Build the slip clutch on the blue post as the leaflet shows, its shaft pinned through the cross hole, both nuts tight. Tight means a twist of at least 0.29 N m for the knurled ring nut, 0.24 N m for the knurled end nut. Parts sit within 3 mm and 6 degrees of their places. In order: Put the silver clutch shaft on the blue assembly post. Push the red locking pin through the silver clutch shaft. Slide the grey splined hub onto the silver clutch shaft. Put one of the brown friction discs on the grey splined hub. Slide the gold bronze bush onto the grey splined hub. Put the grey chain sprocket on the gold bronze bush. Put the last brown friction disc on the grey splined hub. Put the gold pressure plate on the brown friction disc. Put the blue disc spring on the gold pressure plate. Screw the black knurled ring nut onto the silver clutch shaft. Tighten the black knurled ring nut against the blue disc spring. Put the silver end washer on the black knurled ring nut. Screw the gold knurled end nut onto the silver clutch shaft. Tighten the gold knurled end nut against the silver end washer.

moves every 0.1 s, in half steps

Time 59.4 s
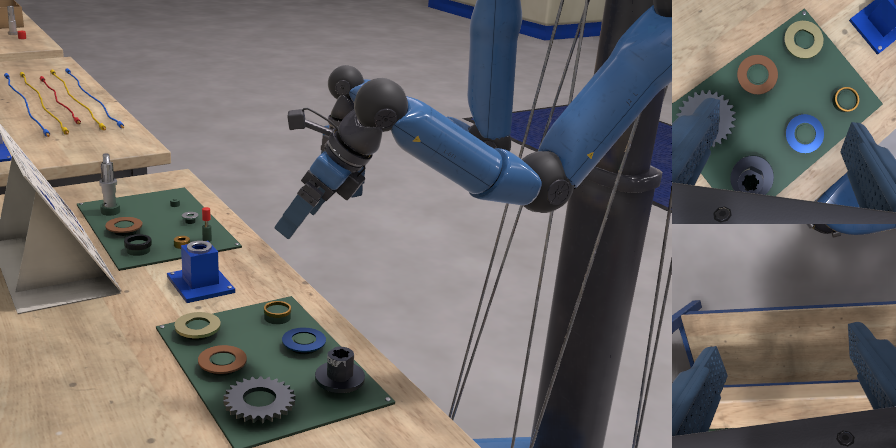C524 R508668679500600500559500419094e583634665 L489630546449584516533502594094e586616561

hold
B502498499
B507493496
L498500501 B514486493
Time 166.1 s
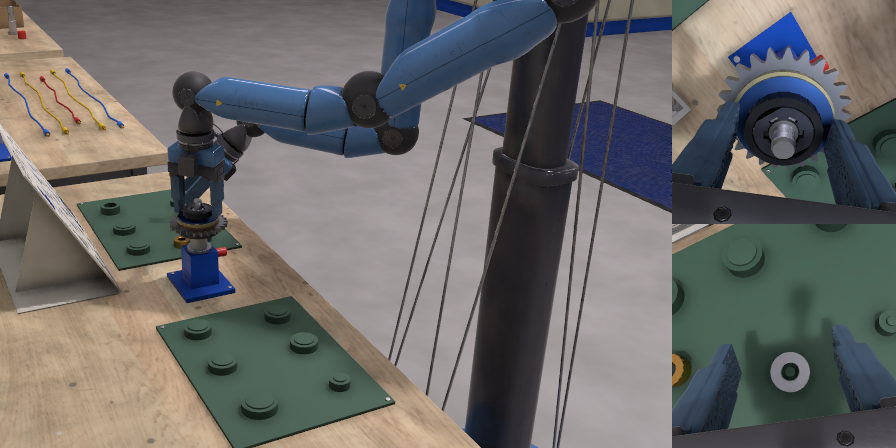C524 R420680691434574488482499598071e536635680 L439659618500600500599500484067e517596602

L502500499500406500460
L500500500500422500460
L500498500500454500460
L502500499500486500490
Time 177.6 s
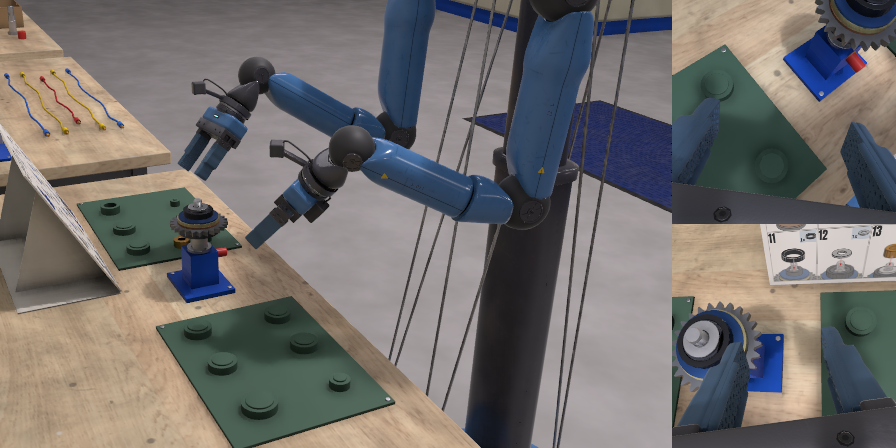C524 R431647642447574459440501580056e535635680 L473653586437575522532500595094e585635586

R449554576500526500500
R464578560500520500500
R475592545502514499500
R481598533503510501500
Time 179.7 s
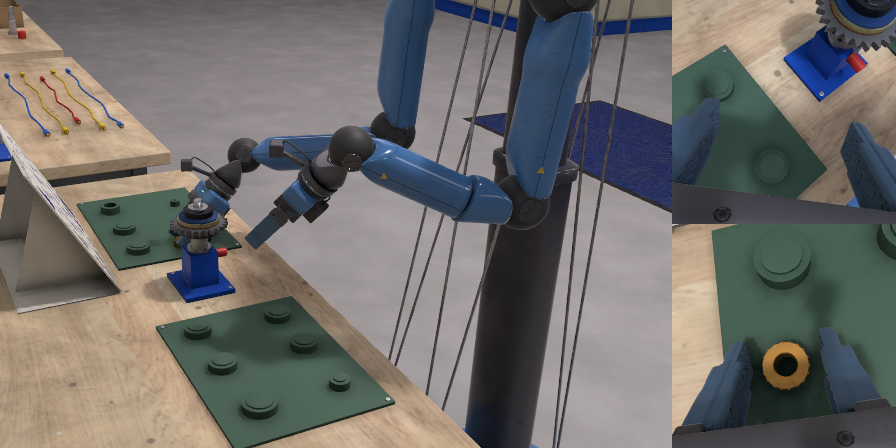C524 R421693658440574471456500590052e535635680 L473653586437575522532500595094e585635586

hold
R502498499500500500460
R500498500500500500460
R500500500500500500460
R500500500500500500460
R500500500500500500463
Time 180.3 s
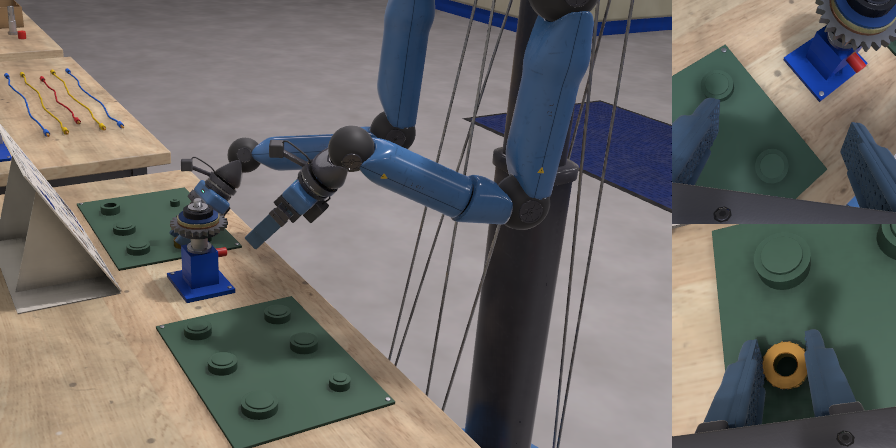C524 R421692658440574471456500590033e535635680 L473653586437575522532500595094e585635586

hold
R500496500
R500476500
R501452497
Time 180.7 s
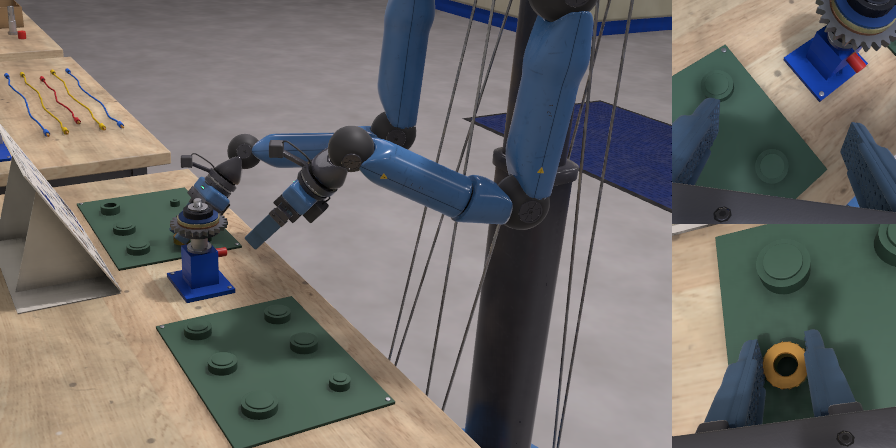C524 R421689658440574471456500590032e535635680 L473653586437575522532500595094e585635586

R508432482500496500500
R514424464500490500500
R519422451500486500500
R522424446500486500500
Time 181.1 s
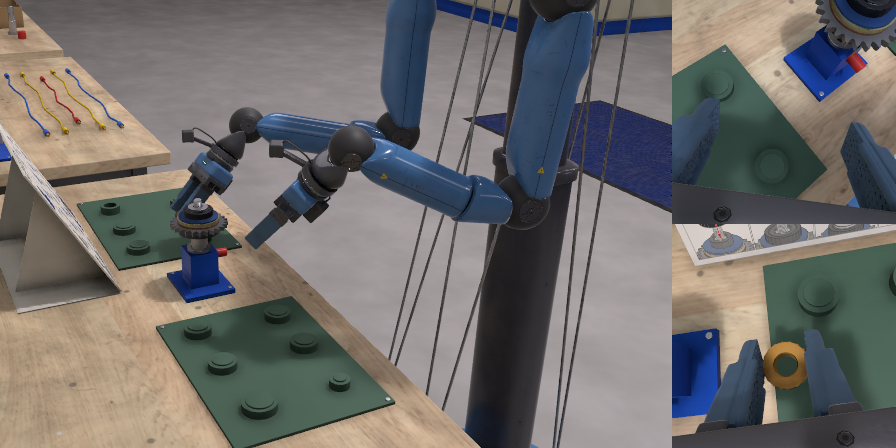C524 R424672650442574467450499586032e537635680 L473653586437575522532500595094e585635586

R521426444500486500500
R520426442500484500500
R522424442500484500500
R523426444500484500500
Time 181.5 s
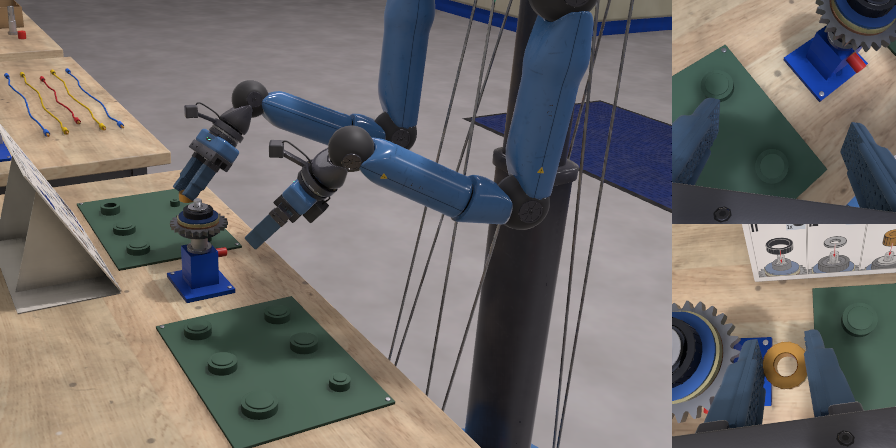C524 R429656638446575461440499580032e535635680 L473653586437575522532500595094e585635586

R523430439497484499500
R525436432497482499500
R529460426500480500500
R529482426500480500500
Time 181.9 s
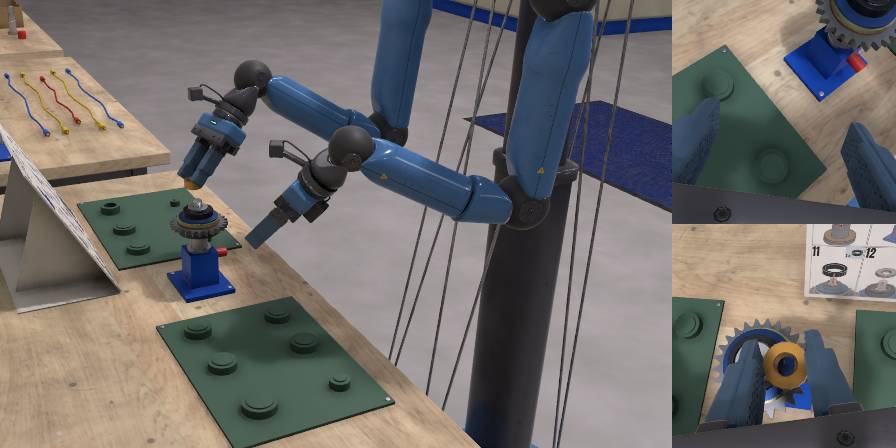C524 R435645622452575454430499571032e530635678 L473653586437575522532500595094e585635586

R521502444500484500500
R513516467500490500500
R507514484
hold
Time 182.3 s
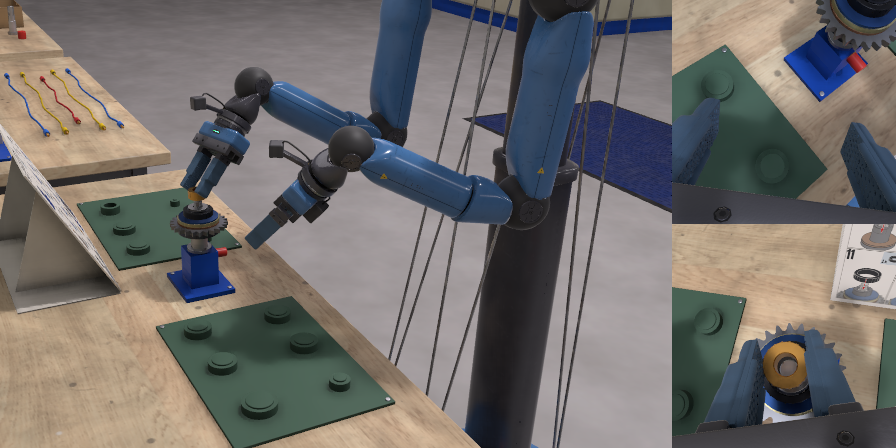C524 R437647616455575451426499567032e530634677 L473653586437575522532500595094e585635586

hold
hold
hold
R500502500498500501500
R501506502497500499500
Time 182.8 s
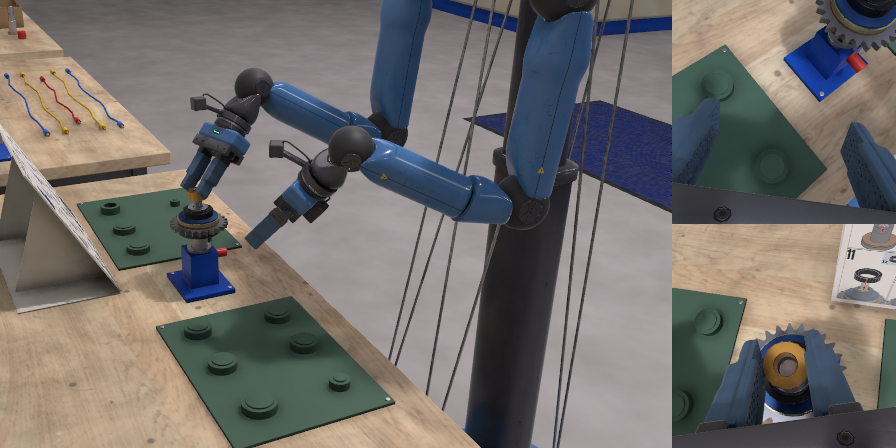C524 R437647616455574451426499567032e530635677 L473653586437575522532500595094e585635586

R501510502
R501510502
R500506500
R500504500500500500519
